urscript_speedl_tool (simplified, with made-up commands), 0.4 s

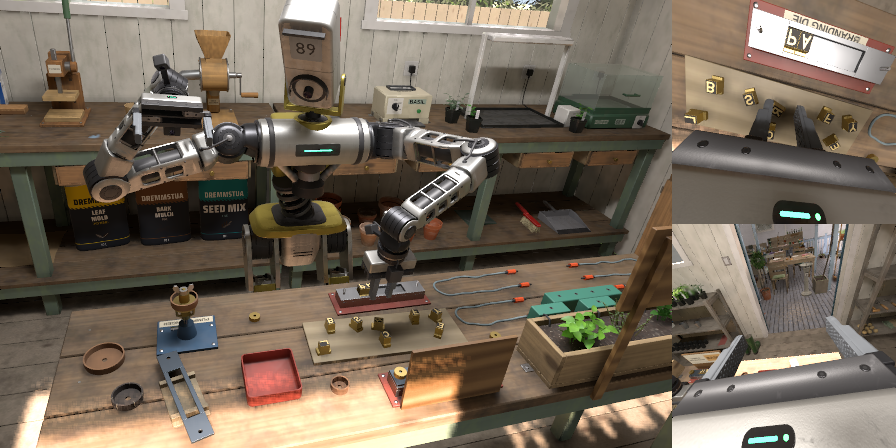R -266 320 855, 30 21 -93, -94 -8 -32, 110. L 167 699 943, -5 99 15, 95 0 31, 30. Base. Camera 1616, 4 48 87, 100 -9 0

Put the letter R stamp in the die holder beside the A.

right: speedl(in_tool([0.000, 0.000, 0.000, 0.00, 0.00, 0.00]), a=5)
right: rq_move(0)
left: speedl(in_tool([-0.068, -0.012, 0.049, -0.06, -0.34, 0.85]), a=5)
left: rq_move(185)
set_base([0.000, 0.000, 0.000])
